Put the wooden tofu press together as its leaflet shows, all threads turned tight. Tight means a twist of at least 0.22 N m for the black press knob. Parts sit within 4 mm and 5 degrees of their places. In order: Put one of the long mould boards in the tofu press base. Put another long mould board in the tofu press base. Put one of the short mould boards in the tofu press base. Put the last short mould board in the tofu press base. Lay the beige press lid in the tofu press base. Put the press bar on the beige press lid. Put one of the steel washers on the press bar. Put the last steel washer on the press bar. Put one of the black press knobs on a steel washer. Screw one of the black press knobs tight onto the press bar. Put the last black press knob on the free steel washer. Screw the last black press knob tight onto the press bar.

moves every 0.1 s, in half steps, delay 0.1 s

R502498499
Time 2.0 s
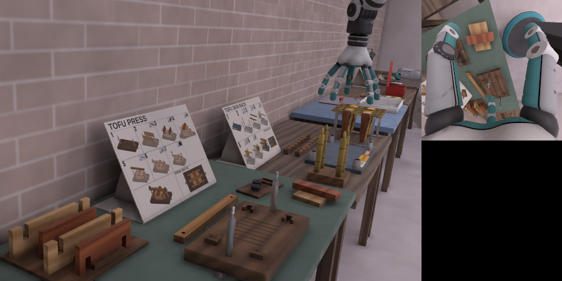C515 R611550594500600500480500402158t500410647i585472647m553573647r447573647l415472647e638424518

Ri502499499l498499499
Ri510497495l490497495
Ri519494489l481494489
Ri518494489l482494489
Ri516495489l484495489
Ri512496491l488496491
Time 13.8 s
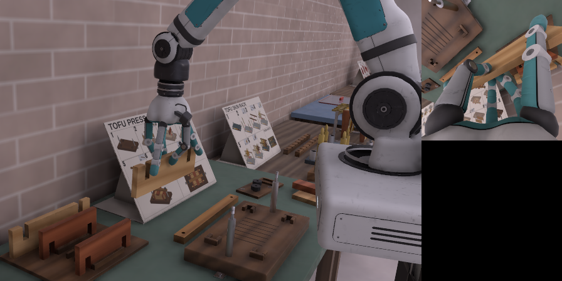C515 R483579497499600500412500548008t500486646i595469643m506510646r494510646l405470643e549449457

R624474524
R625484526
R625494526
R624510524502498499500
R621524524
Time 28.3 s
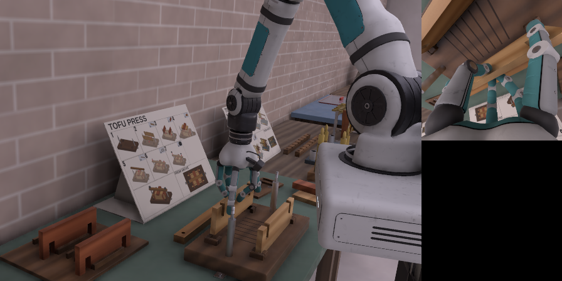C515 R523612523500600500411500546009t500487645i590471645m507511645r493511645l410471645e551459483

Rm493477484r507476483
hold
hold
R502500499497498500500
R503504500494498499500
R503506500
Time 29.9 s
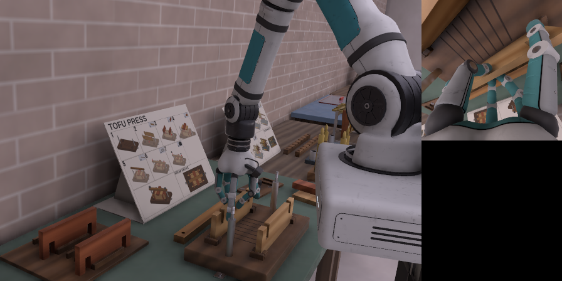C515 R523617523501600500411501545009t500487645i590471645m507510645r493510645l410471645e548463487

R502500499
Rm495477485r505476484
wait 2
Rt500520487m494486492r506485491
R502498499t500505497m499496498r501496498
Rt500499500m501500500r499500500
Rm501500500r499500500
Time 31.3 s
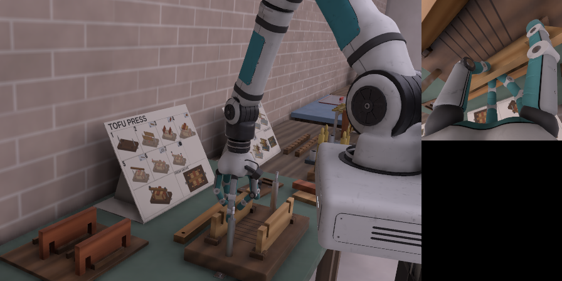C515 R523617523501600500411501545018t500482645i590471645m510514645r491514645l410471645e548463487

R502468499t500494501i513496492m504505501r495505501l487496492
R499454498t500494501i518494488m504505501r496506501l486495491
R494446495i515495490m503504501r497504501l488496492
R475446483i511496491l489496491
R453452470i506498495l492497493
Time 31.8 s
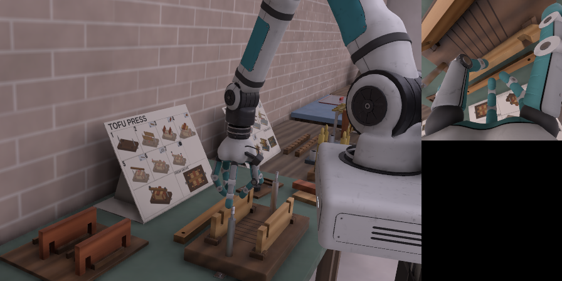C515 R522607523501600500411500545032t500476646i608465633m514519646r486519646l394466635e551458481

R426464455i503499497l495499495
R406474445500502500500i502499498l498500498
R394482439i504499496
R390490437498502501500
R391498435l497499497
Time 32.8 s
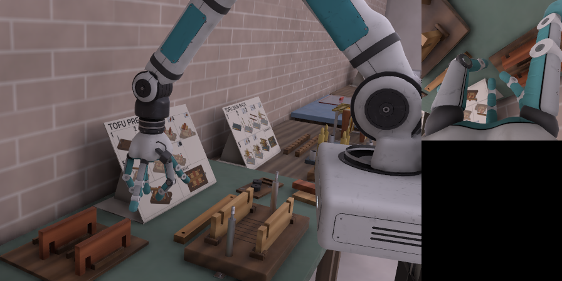C515 R468602492501600501412501548033t500476646i608465633m515520646r486520646l394466636e530461464

R408540448i502499498
R424546456500502503500i504499496
R453544472
R478536486
R495520496
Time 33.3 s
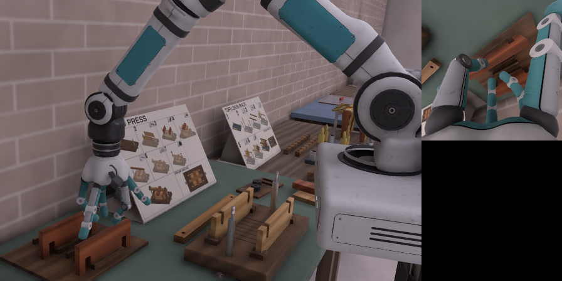C515 R448614480501600501412500548033t500476646i608465633m515520646r486520646l394466636e513476460

R500506500
hold
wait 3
R504498502
hold
hold
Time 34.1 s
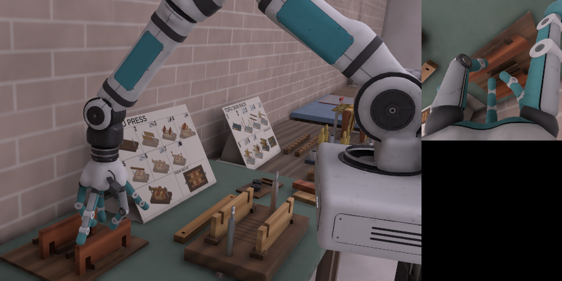C515 R448615480500600500412500548033t500476646i608465633m515520646r486520646l394466636e513476460

hold
R501510502
R501520502
R501530502
R501532502t500501500m499499500r501499500l493497493
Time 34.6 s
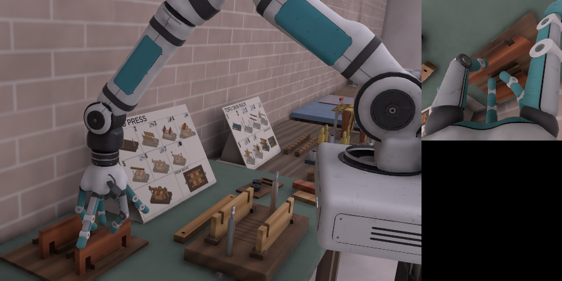C515 R448618481500600500412500548033t500476646i608465633m515520646r486520646l394466636e512478460

R503528500t500504500m497497500r502496500
R503516500
R503506500t500504500m497496500r503496500
Rt500504500m498496500r503496500
Rt500504500m498496500r503496500
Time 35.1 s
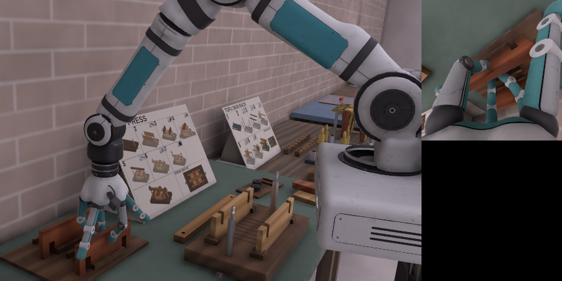C515 R448623481500600500412500548024t500480646i608465633m512517646r488516647l392464633e509482461

Rt500504500m497496500r503496500
Rt500504500m497496500r503496500
Rt500504500m497496500r503496500
Rt500499500m497496500r501499500
R503500500t500505497m497495497r504495497l496499496
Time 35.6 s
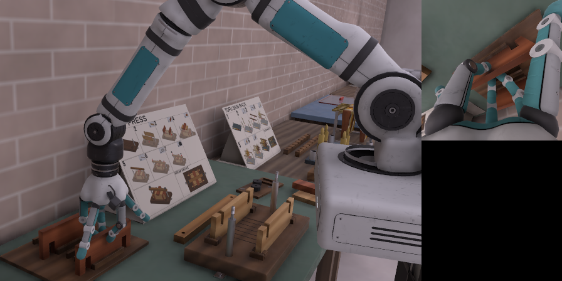C515 R448623481500600500412500548014t500485647i608465633m509512647r492512648l392464633e509482461

Rt500517489i502499498m491487490r509486490l498500499
Rt500528480i499500501m487481483r514479483l501501501
R501496502t500529478i496501503m486480482r514478481l504502503
R501482502i495502504m487480483l506502505
R503468500t500528479i495502504l506502505
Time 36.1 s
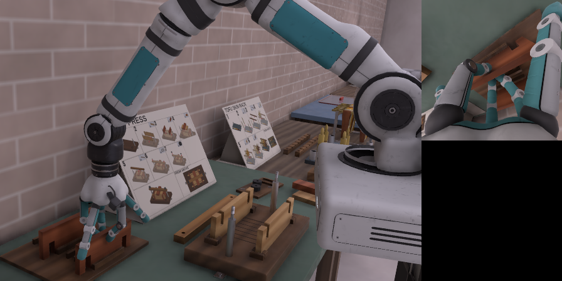C515 R448622481500600500412500548008t500486645i605466636m506510645r494510646l395466636e510481461

R507454503500502500500i494502504l506502504
R516446508500506500500m488479483l504501503
R538440522500516500500
R563440536499528498500i496501503l504501502
R584442548500538500500i495502503r512478482l501500501
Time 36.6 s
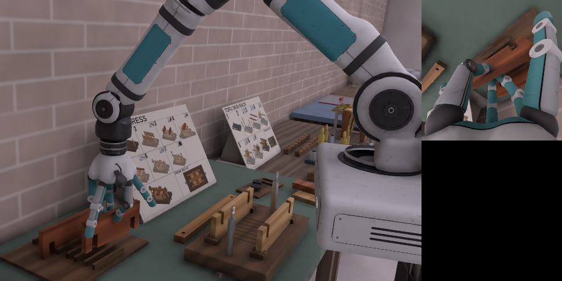C515 R455608485500600500419500559008t500486645i598468641m506510645r494510646l400468640e520470461

R599446554500544500500i496501502
R607452559500546500500i500500499l502501501
R608458560499546498500i499500500l501500501
R608464560499548498500i497501501m489479483
R608468560500548500500i495502503l501500501
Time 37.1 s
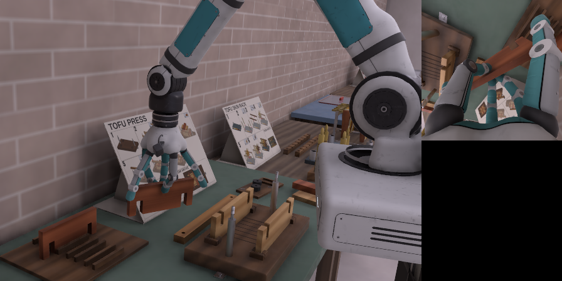C515 R480597499500600500447500585008t500486645i595469642m506510645r494510646l402468641e536458464

R608470560502548499500i495502502l500500499
R611474561500550497500r511477482l498500499
R612478562500550497500
R612480562502550499500
R612484562502550499500
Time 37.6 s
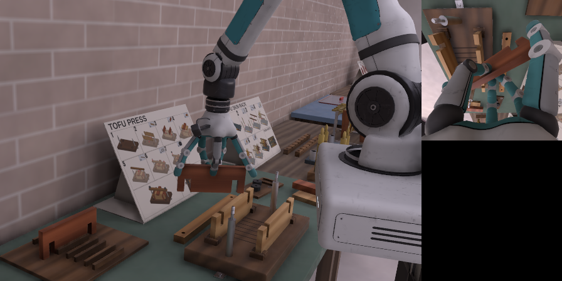C515 R513590517499600500496500600008t500486645i589471645m506510645r494510646l401468641e557449466

R612492562499548498500
R612500562499548498500
R608508560500548497500
R589522551502540499500m490478483
R567532538502530499500
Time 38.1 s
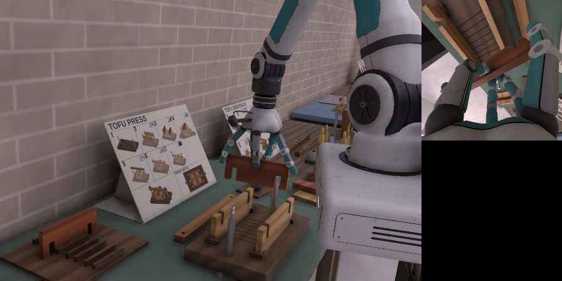C515 R540590531499600499536501593008t500486645i589471645m506510645r494510646l401468641e565449471

R541536522500518497500
R517534510
R504520502502502499500r510477482
R500506500
hold
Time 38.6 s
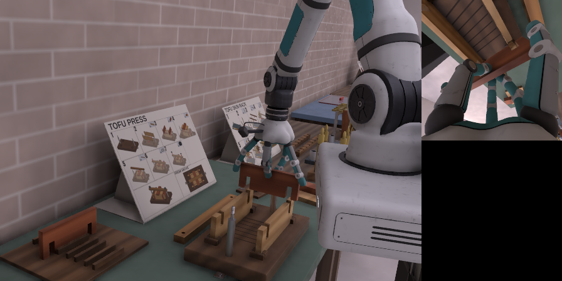C515 R547598535500600500546500589008t500486645i589471645m506510645r494510646l401468641e566453479

hold
hold
hold
Rm491477483r509476482
R499498498
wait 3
R502502499
R502506499497498500500
R502508499496498501500
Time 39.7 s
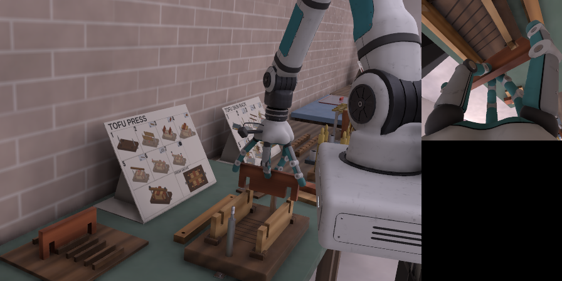C515 R547598535500600500546500589008t500486645i589471645m507510645r493510646l401468641e566453480

R503508500
R502510499
R500510497m492477484r508476483
R500510497
R502510499
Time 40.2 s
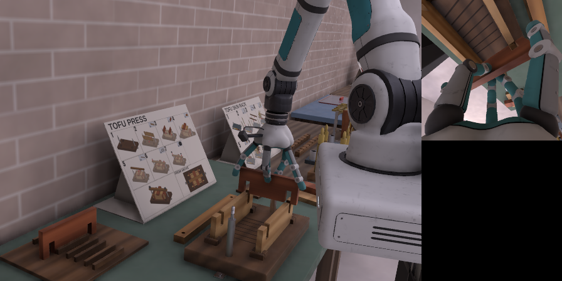C515 R547601535500600498545502589008t500486645i589471645m507510645r493510646l401468641e566454482

R500508500
R500508500
R502510499
R502510499
R500510497
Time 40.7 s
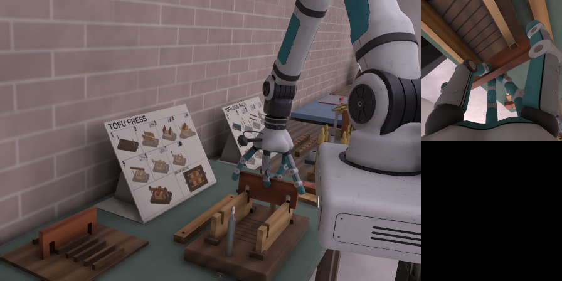C515 R547605535500600498545502589008t500486645i589471645m507510645r493509646l401468641e565456485

R500508497
R502508499
R500510500
R500510500
R500510497
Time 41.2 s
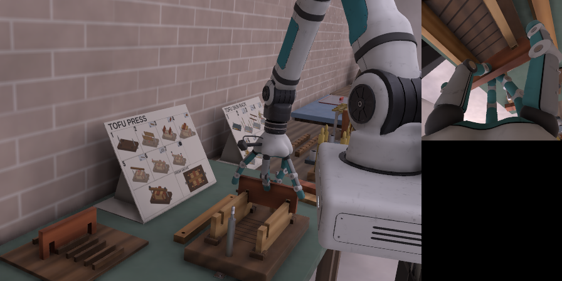C515 R547608535500600498545502589008t500486645i589471645m507510645r493509646l401468641e564458487

R500508497m493477484r507476484
R502508499
R500510500
R500510500
R502508499
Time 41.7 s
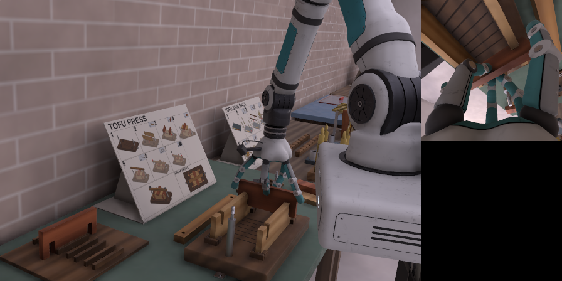C515 R547611535500600498545502589008t500486645i589471645m507510645r493510646l401468641e563459489

R502508499
R500510497
R500510497
R502510499
R500508500m494477485r506476484
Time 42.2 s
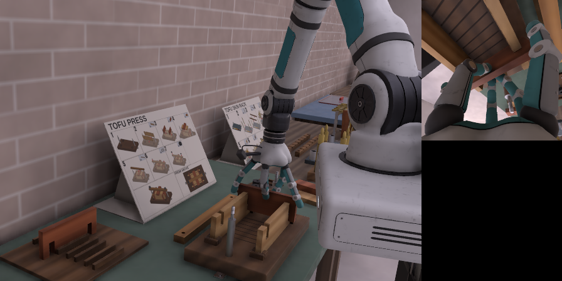C515 R547614535500600498545502589008t500486645i589471645m507510645r493510646l401468641e562461492

R500508500
R500510497
R500510497
R500510497
R502508499
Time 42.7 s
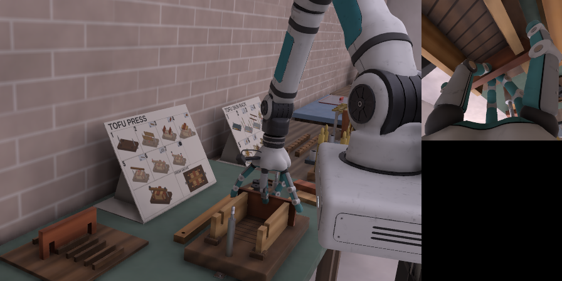C515 R547617535500600498545502589008t500486645i589471645m507510645r493509646l401468641e562463493

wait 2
Rt500521486m495484490r506483489
Rt500506497m499495498r501495498
Rt500499500m501500500r499500500
Rm501501500r499501500
R500500497
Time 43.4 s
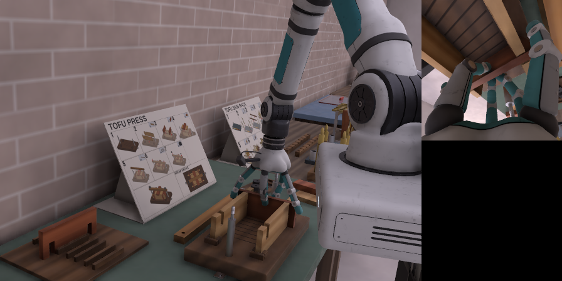C515 R547618535500600498545502589012t500484646i589471645m508511646r492511646l401468641e562464494

Rt500500499r499501499
Rt500497500i502499499m502503500r498503500
Rt500497500m503503500r497503500
Rt500497499
R502490499t500498500i507498497m503503500r497503500l496498497
R502476499t500494500i512496493m504506500r496506500l494498496
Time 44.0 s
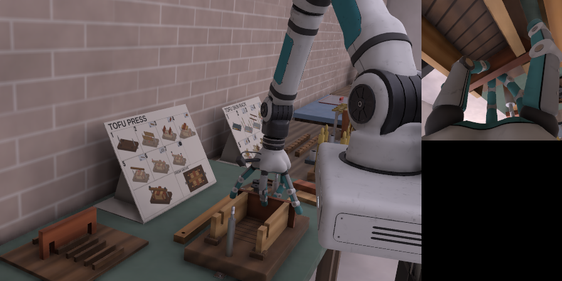C515 R547617535500600498545502589021t500480645i592470644m510514646r489514646l400468640e562463494

R499460498t500495501i513496492l490496491
R496446498i513496491m503504501r497504501l492497493
R483442493500494500500t500499501i510497492m502502501l494498495
R459446485500484500500i508497494
R430454474500474500500i506498495
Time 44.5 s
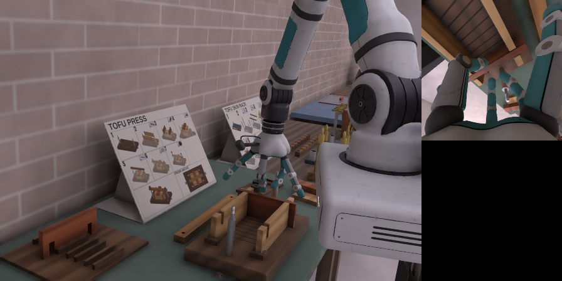C515 R542604534500600498540502591032t500475647i609465632m514519646r486520647l393465635e563456484

R404462466500466500500l496499497
R387472461500460500500l496499497
R382480460501458502500l496499496
R381486458500456503500i502499498l497499497
R379490456500456503500l497499497
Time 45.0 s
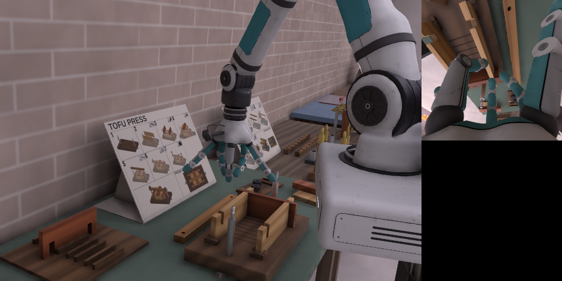C515 R516597525500600499509501600033t500475647i611464631m514520646r486520647l390464632e554454476

R378496458500456503500l497499497
R379498459498456501500i501500499l496499496
R379502459498456501500
R381506458500458503500
R381508458500458503500
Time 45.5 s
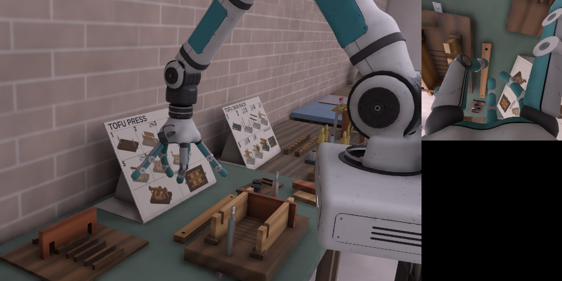C515 R479597513501600499464501593033t500475647i612464630m514520646r486520647l390464632e536461471

R381510458500456503500
R382514460501456502500i502499498
R382518460501458502500
R383524459500458503500
R385528460500458503500i501500499
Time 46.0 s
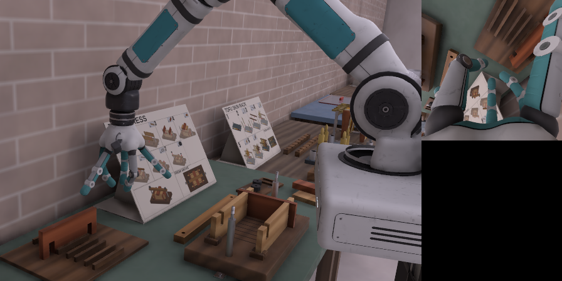C515 R446602501501600500430501571033t500475647i613463629m514520646r486520647l390465632e517475468

R394536463500462503500
R408544468501466502500
R432546478501474502500
R461542487500486503500
R485528496500494503500i502499498
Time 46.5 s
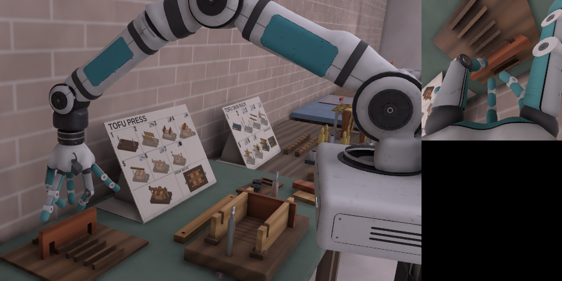C515 R424612494501600500413501550033t500475647i611464631m514520646r486520647l390465632e505492466

R497510500
R503500500
Ri500500499
hold
hold
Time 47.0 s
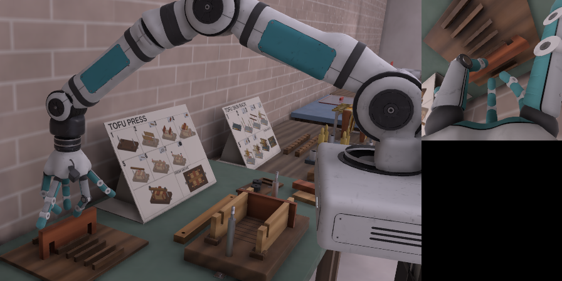C515 R423615494500600500413500549033t500475647i611464631m514520646r486520647l390465632e503495466

Ri503499497
R504498502i504499496
Ri504499496
Ri504499496
hold
Ri504499496
R503500500
R503508500i504499496
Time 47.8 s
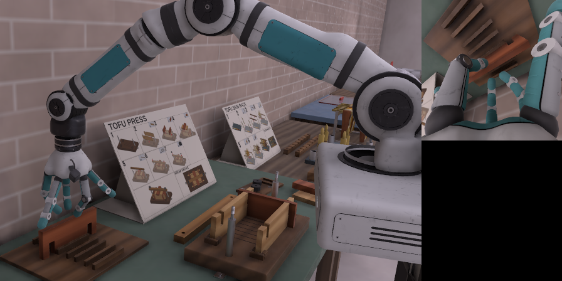C515 R423615494500600500413500549033t500475647i610464631m514520646r486520647l390465632e503495466

R501518502
R500526500
R500530500t500502500i502499498m499499500r501499500l497499497
R503526500t500505500m497496500r503496500
R503516500t500505500
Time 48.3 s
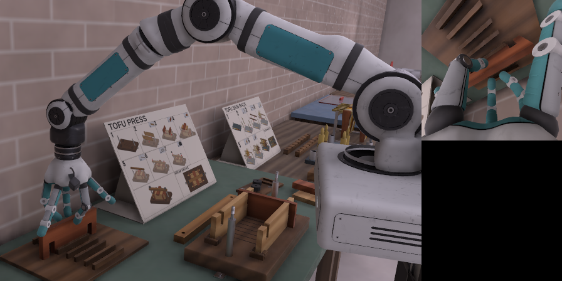C515 R423621494500600500413500549032t500476647i611464631m514520646r486520647l390465632e502499466

R503508500t500505500m497496500r503496500
Rt500505500m497496500r503496500
Rt500505500m497496500r503496500
Rt500505500m497496500r503495500
Rt500505500m497496500r503495500
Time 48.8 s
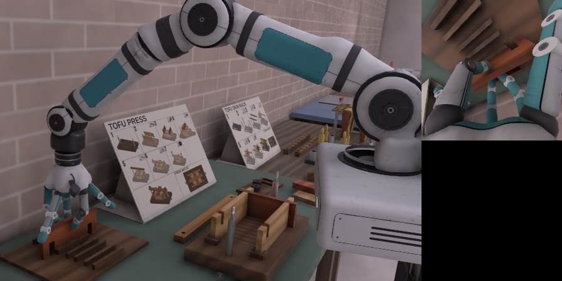C515 R423623494500600500413500549018t500484647i611464631m510514647r490514647l389464631e501501467

Rt500501500m497495500r502497500
Rt500512493i500500499m494491494r506491494l499499499
Rt500523484i497501502m488484486r512483486l502500501
Rt500531475i495502505m485478479r516477479l505501504
Rt500529477i494502505m487479482r514478481l507502505
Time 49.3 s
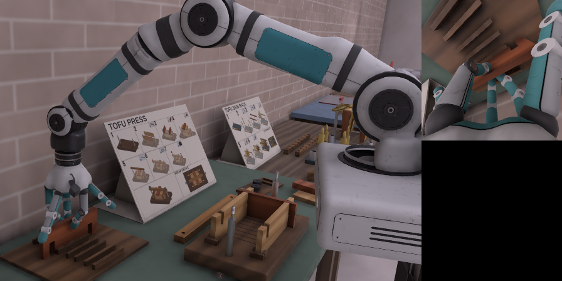C515 R423624494500600500413500549010t500486647i609465633m507511646r493511646l390464632e501501467

R501494502t500529478i495501503m487478483l506502505
R501482502i496501503l506502505
R503468500i495501503m488478483l506502504
R507452500500496500500i494502504r513477482l506502504
R517440500500492500500i496501503r512477482
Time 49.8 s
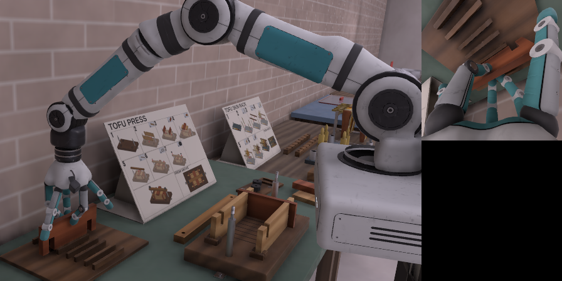C515 R423619494500600500412500548009t500487646i600467639m506511646r494511646l400467639e503496466

R544432503500482500500i496501503l505502503
R571428503500470500500
R592428505500460500500i502500499m489477483l505502503
R607432504499456498500
R614438504499452498500
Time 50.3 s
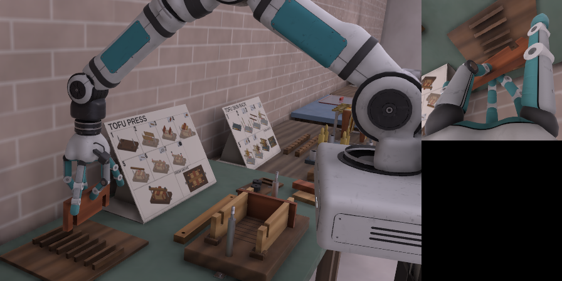C515 R437603495499600500404499528009t500487646i596469642m506511646r494511646l406469643e513478465

R615444505499450498500
R618450503500448497500
R621454504500446497500r511476482l501500500
R622460505499446498500
R624464507499446498500
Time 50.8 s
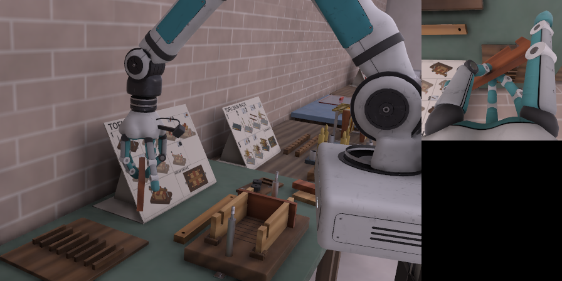C515 R472587495499600500403499476009t500487646i599468641m506511646r494511646l408470644e541454460

R625470506500446497500m490477483l502501501
R627476504502444499500
R627488504500444500500
R627498504500446497500
R617516504500450497500m490476483r510476482l501500500
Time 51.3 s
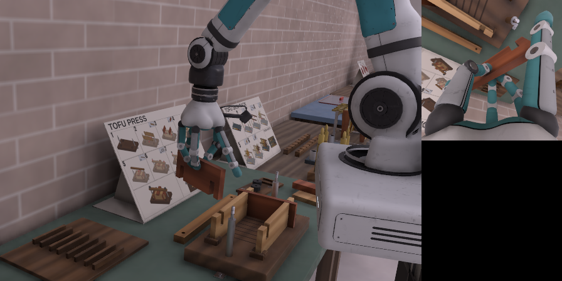C515 R502582496499600500424499435009t500487646i599468640m507511646r494511646l410471645e560445454

R602532505500454497500
R577550504500466497500
R550560504500478497500
R524556502
R510544500500496500500
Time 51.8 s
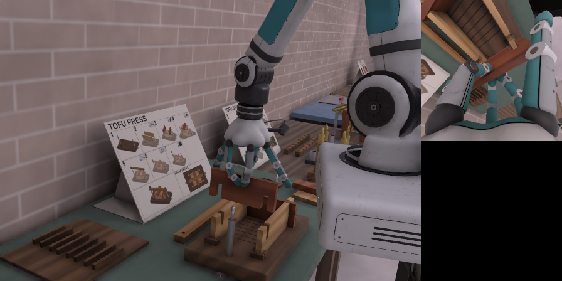C515 R527593497500600500453500412009t500487646i599468640m506510646r494510646l411471645e563446458

R504524499t500529478m491476483r509475483
hold
hold
hold
hold
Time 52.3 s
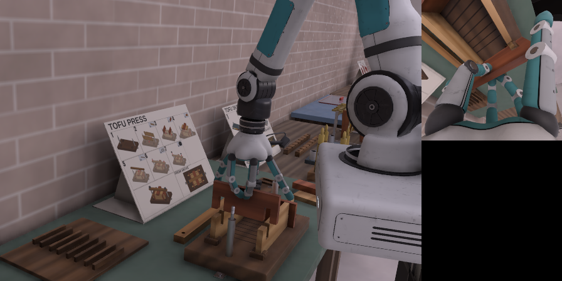C515 R527598497500600500454500411009t500487646i599468640m506510646r493510646l411471645e561447460

hold
R498498501m492476483r508475482
hold
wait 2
R502502499502500499500
R500506497504500499500m493476483
